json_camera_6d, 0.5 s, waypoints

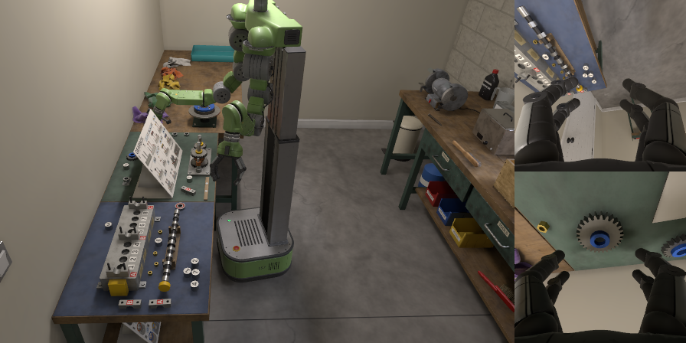R -627 -237 2238, -51 66 55, -12 58 -81, 103, tips 19 -60 147, 18 59 147, -18 60 146, -18 -59 147. L -117 28 1482, -14 96 24, 97 18 -18, 64, tips 18 40 146, 18 -40 147, -18 -40 146, -18 40 147. Base. Camera 2023, 5 -81 -58
{"right": {"position": [-0.627, -0.237, 2.238], "rotation": [0.852, 0.477, 0.214, -0.120, 0.577, -0.808], "gripper": 0.103, "thumb": [0.019, -0.060, 0.147], "index": [0.018, 0.059, 0.147], "middle": [-0.018, 0.060, 0.146], "ring": [-0.018, -0.059, 0.147]}, "left": {"position": [-0.117, 0.028, 1.482], "rotation": [0.220, -0.205, 0.954, 0.966, 0.183, -0.184], "gripper": 0.064, "thumb": [0.018, 0.040, 0.146], "index": [0.018, -0.040, 0.147], "middle": [-0.018, -0.040, 0.146], "ring": [-0.018, 0.040, 0.147]}, "base": [0.000, 0.000, 0.000]}

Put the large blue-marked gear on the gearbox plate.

{"right": {"position": [-0.631, -0.192, 2.270], "rotation": [0.859, 0.455, 0.234, -0.083, 0.575, -0.814], "gripper": 0.104, "thumb": [0.019, -0.060, 0.147], "index": [0.018, 0.060, 0.147], "middle": [-0.018, 0.060, 0.146], "ring": [-0.018, -0.060, 0.147]}, "left": {"position": [-0.117, 0.028, 1.482], "rotation": [0.221, -0.205, 0.953, 0.966, 0.183, -0.184], "gripper": 0.064, "thumb": [0.018, 0.040, 0.146], "index": [0.018, -0.041, 0.147], "middle": [-0.018, -0.041, 0.146], "ring": [-0.018, 0.041, 0.147]}, "base": [0.000, 0.000, 0.000]}
